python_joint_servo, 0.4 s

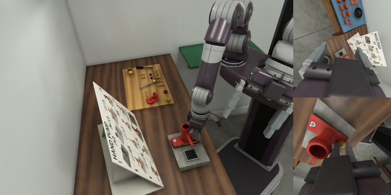R joints -18 26 37 94 -1 24 88, 409 -80 64, 0 -1 -100, -94 -35 0, 23. L joints -6 11 -5 103 0 41 36, 518 142 402, 51 -5 -86, 42 -86 30, 94. Torso joints 693. Base. Camera 909 292 815, -43 -62 -66, -78 63 -8
right.servo_j([-0.307, 0.448, 0.638, 1.646, -0.013, 0.411, 1.534])
right.gripper.move(0.023)
left.servo_j([-0.104, 0.184, -0.095, 1.803, -0.001, 0.716, 0.624])
left.gripper.move(0.094)
torso.move(0.693)
base.move(0.000, 0.000, 0.000)

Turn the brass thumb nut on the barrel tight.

right.servo_j([-0.306, 0.451, 0.639, 1.641, -0.011, 0.407, 1.829])
right.gripper.move(0.038)
left.servo_j([-0.103, 0.183, -0.095, 1.804, -0.001, 0.716, 0.624])
